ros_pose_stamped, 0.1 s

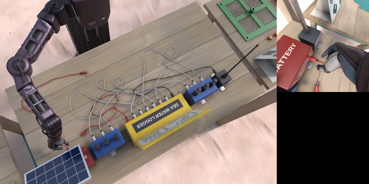R 590 -425 87, 38 36 -85, -5 -91 -41, 15, tips 12 20 104, 13 60 105, 5 37 60, -9 34 52, -19 33 47. Base. Camera 818 -221 1231, -25 20 -95, 49 87 6
pose: {position: {x: 0.5903, y: -0.4251, z: 0.0866}, orientation: {x: -0.960, y: 0.066, z: -0.184, w: 0.202}}
gripper: {position: 0.0154}
thumb: {thumb_x: 0.0118, thumb_y: 0.0203, thumb_z: 0.1042}
index: {index_x: 0.0126, index_y: 0.0599, index_z: 0.1053}
middle: {middle_x: 0.0050, middle_y: 0.0367, middle_z: 0.0604}
ring: {ring_x: -0.0085, ring_y: 0.0339, ring_z: 0.0525}
little: {little_x: -0.0186, little_y: 0.0332, little_z: 0.0468}
base: {forward: 0.0000, left: 0.0000, turn_left: 0.000}

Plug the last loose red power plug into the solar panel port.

pose: {position: {x: 0.5509, y: -0.4245, z: 0.1083}, orientation: {x: -0.960, y: 0.066, z: -0.183, w: 0.203}}
gripper: {position: 0.0149}
thumb: {thumb_x: 0.0128, thumb_y: 0.0203, thumb_z: 0.1042}
index: {index_x: 0.0125, index_y: 0.0584, index_z: 0.1051}
middle: {middle_x: 0.0052, middle_y: 0.0365, middle_z: 0.0620}
ring: {ring_x: -0.0086, ring_y: 0.0334, ring_z: 0.0548}
little: {little_x: -0.0175, little_y: 0.0329, little_z: 0.0479}
base: {forward: 0.0001, left: 0.0000, turn_left: 0.000}
